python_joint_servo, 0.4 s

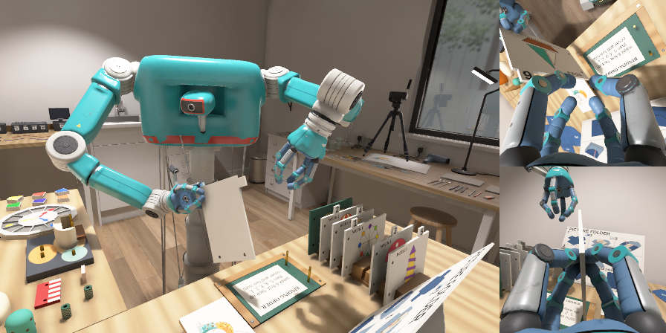R joints 42 29 -92 90 -95 -64 -93, 435 -8 204, 67 62 40, 72 -42 -55, 5, tips 0 -10 119, 9 0 119, 0 9 119, -10 0 119. L joints 68 38 -47 67 95 -96 -19, 535 170 279, -18 -38 -91, -55 81 -23, 25, tips 0 19 123, 19 0 123, 0 -19 123, -19 0 123. Torso joints 558. Base. Camera 1086 -28 477, -94 20 -29, 19 98 5
right.servo_j([0.730, 0.505, -1.602, 1.571, -1.658, -1.114, -1.622])
right.gripper.move(0.005)
right.move_thumb(0.000, -0.010, 0.119)
right.move_index(0.009, 0.000, 0.119)
right.move_middle(0.000, 0.009, 0.119)
right.move_ring(-0.010, 0.000, 0.119)
left.servo_j([1.192, 0.667, -0.818, 1.164, 1.657, -1.676, -0.337])
left.gripper.move(0.025)
left.move_thumb(0.000, 0.019, 0.123)
left.move_index(0.019, 0.000, 0.123)
left.move_middle(0.000, -0.019, 0.123)
left.move_ring(-0.019, 0.000, 0.123)
torso.move(0.558)
base.move(0.000, 0.000, 0.000)

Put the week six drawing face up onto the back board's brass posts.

right.servo_j([0.727, 0.462, -1.524, 1.569, -1.401, -0.982, -1.228])
right.gripper.move(0.000)
right.move_thumb(0.000, 0.004, 0.110)
right.move_index(-0.013, 0.000, 0.103)
right.move_middle(0.000, -0.014, 0.102)
right.move_ring(0.014, 0.000, 0.102)
left.servo_j([1.232, 0.590, -0.950, 1.112, 1.521, -1.701, -0.598])
left.gripper.move(0.026)
left.move_thumb(0.000, 0.020, 0.123)
left.move_index(0.020, 0.000, 0.124)
left.move_middle(0.000, -0.020, 0.123)
left.move_ring(-0.020, 0.000, 0.123)
